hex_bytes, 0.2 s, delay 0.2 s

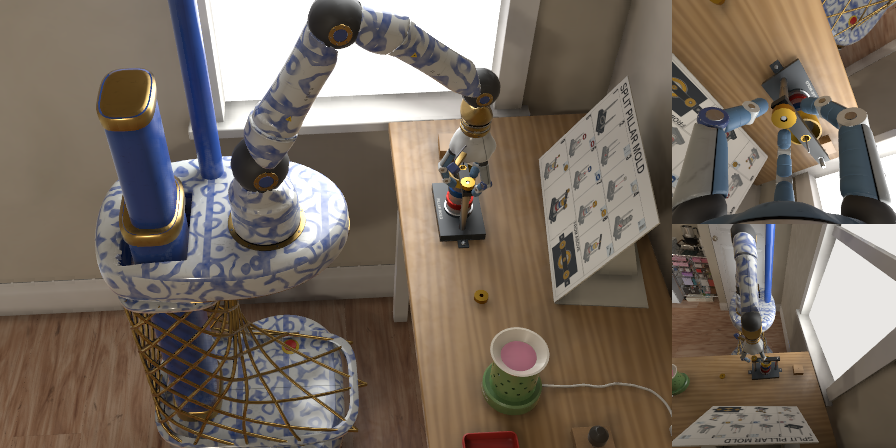R 247 1369 1309, 0 100 0, -49 0 87, 43, tips 0 -29 147, 26 15 147, -25 15 147. Base. Camera 1537, -2 75 66, 100 2 0

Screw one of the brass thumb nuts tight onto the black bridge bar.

8098037FE7EB8012C3C6580081A8007E67F380080D7F3800800800800
